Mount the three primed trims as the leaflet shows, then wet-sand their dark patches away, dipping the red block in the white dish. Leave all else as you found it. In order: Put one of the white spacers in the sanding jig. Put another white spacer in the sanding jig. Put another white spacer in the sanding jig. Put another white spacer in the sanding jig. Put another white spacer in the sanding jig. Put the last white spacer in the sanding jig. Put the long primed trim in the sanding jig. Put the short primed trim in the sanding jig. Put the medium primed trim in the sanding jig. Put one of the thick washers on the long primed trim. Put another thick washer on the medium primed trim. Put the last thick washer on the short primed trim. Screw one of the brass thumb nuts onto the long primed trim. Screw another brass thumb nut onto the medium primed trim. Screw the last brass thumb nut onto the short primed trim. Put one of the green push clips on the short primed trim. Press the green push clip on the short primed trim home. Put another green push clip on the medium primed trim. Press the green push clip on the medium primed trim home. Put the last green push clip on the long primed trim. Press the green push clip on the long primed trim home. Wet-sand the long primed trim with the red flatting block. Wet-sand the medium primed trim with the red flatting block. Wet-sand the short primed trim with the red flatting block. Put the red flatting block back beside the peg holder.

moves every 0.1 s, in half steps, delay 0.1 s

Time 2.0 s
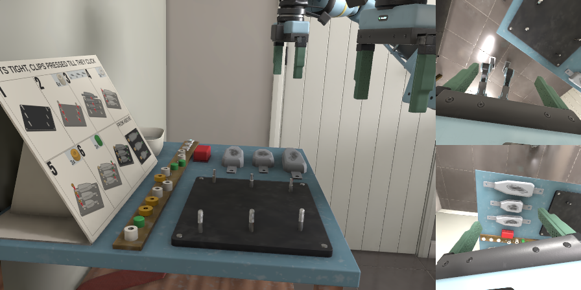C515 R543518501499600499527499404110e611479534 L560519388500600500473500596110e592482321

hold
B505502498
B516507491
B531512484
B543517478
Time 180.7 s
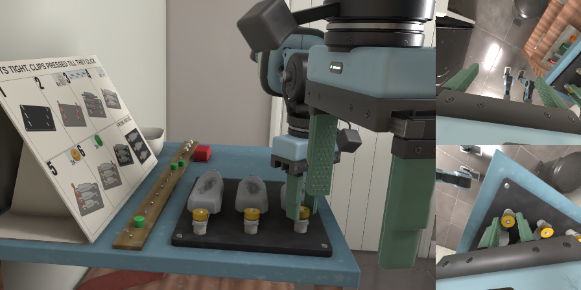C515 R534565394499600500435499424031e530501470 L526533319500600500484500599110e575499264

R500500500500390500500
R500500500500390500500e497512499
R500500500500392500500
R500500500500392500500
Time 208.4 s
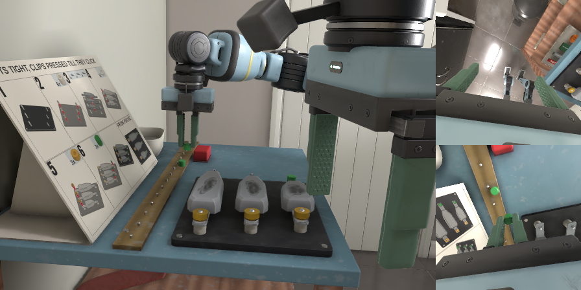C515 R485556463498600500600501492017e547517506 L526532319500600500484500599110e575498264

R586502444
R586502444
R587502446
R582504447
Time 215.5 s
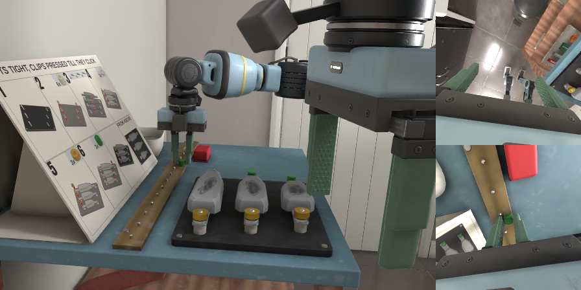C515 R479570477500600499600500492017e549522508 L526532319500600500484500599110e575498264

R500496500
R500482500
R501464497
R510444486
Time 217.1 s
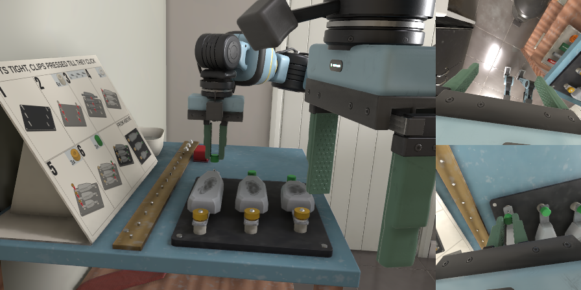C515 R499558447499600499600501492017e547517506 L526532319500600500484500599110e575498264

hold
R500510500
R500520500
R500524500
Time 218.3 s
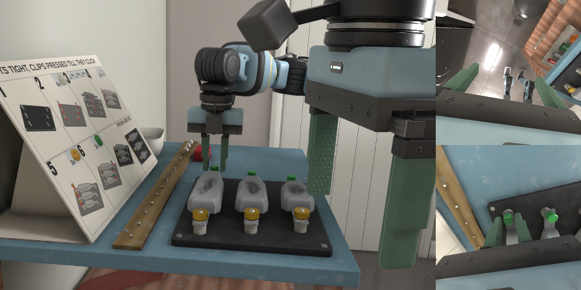C515 R499564447500600499600500492025e548520506 L526532319500600500484500599110e575498264

R500498500
R500488500
R500476500
R500480500
R500492500
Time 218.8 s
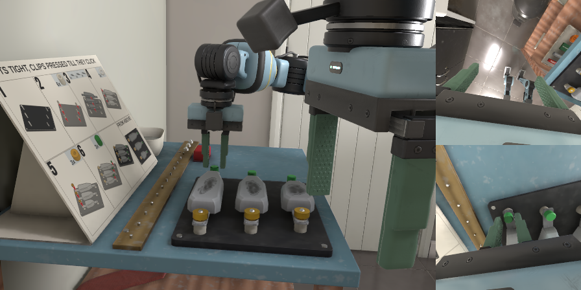C515 R499562447500600499600500492025e548519506 L526532319500600500484500599110e575498264

R500498500
R500498500500500500475
hold
R500500500
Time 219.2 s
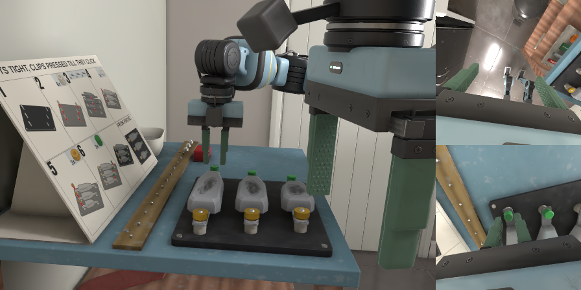C515 R499561447500600499600500492018e547518506 L526532319500600500484500599110e575498264

hold
R500502500
R500508500
R500514500
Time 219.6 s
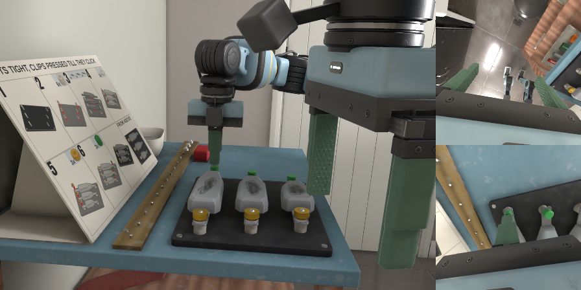C515 R499561447499600499600500492000e547519506 L526532319500600500484500599110e575498264

R500518500
R500520500
R500526500
R500532500
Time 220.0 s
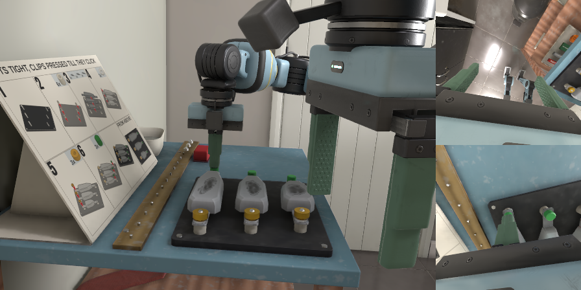C515 R499562447499600499600501492000e548519506 L526532319500600500484500599110e575498264

hold
hold
R500510500
R499490506
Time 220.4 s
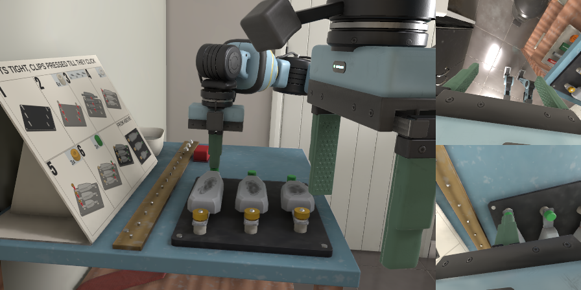C515 R499563447499600499600501492000e548520506 L526532319500600500484500599110e575498264

R494466531
R492450559
R487464581e533486531
R483486593500502500540e537492533
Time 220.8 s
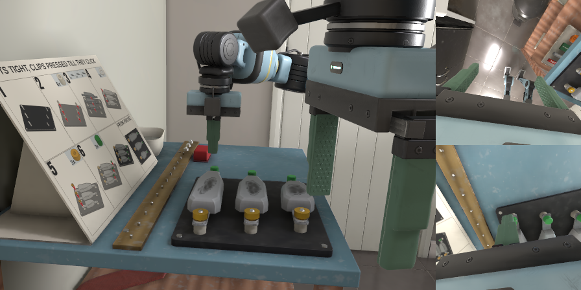C515 R497556456499600499600501492000e550518509 L526532319500600500484500599110e575498264

R482498599500502500540e540500534
R485500599500502500540e536502529
R485500599501502502539
R484500598
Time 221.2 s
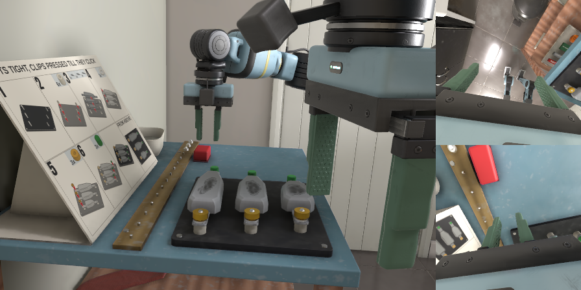C515 R494555477499600499600500490036e558517515 L526532319500600500484500599110e575498264

R485504595
R486504587
R491510562502502499500
R495514532
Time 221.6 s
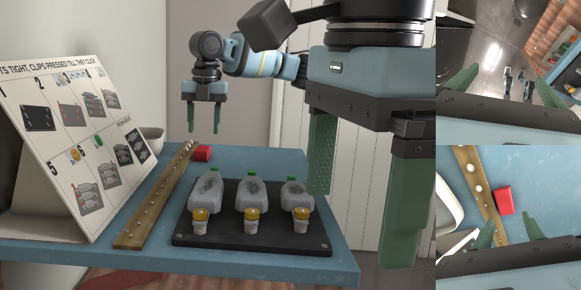C515 R490556498499600499599501489054e563518519 L526532319500600500484500599110e575498264

R496512512
hold
R500500500
hold
R500502500
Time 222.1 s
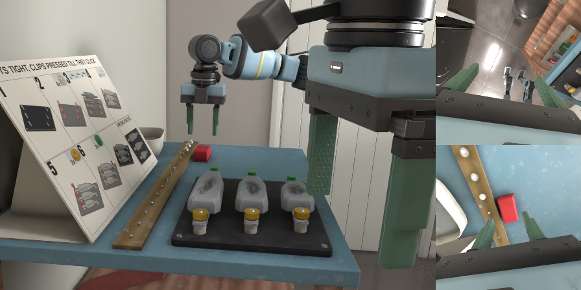C515 R490557500499600499599501489054e563519519 L526532319500600500484500599110e575498264

R500516500
R500532500
R500550500
R500558500
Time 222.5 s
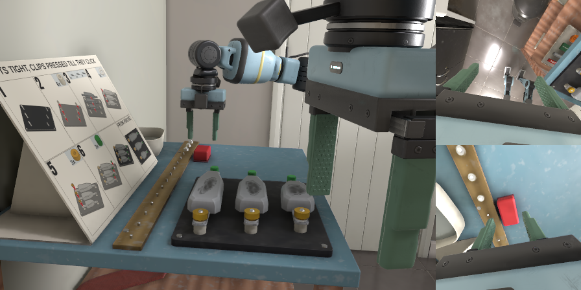C515 R490562500499600500599501489054e564520520 L526532319500600500484500599110e575498264

R500548500
R500530500
R500514500
hold
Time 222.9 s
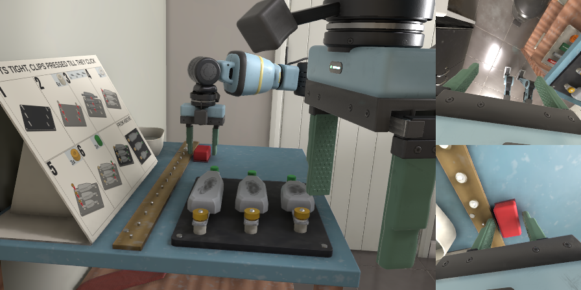C515 R490571500500600500599500489054e565523520 L526532319500600500484500599110e575498264

hold
R500500500498500501460
R500500500498500501460
R500500500500500500460
R500498500500500500490
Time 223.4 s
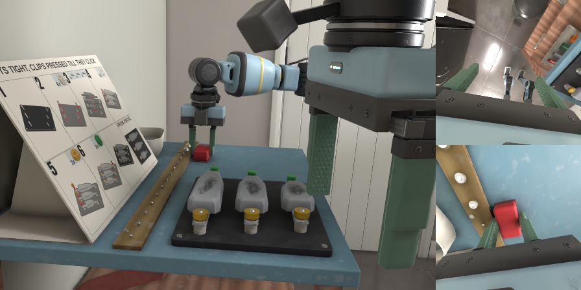C515 R490572500499600499599501489037e565523520 L526532319500600500484500599110e575498264

R500496500500500500490
R500478500500500500490e500488500
R497454499e499482498
R483430504501500504500e487482492
